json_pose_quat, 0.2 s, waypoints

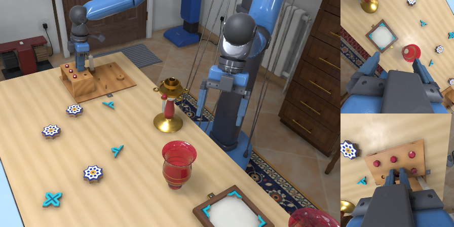R 612 -246 101, 11 -1 -99, -6 -100 0, 16. L 485 464 314, 26 22 -94, 64 -77 0, 94. Base. Camera 972 897 843, -46 -61 -64, -83 55 7
{"right": {"position": [0.612, -0.246, 0.101], "rotation": [0.002, 0.998, -0.030, 0.053], "gripper": 0.016}, "left": {"position": [0.485, 0.464, 0.314], "rotation": [0.060, -0.925, -0.337, -0.165], "gripper": 0.094}, "base": [0.000, 0.000, 0.000]}

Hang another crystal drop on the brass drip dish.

{"right": {"position": [0.612, -0.246, 0.115], "rotation": [0.002, 0.998, -0.030, 0.054], "gripper": 0.013}}
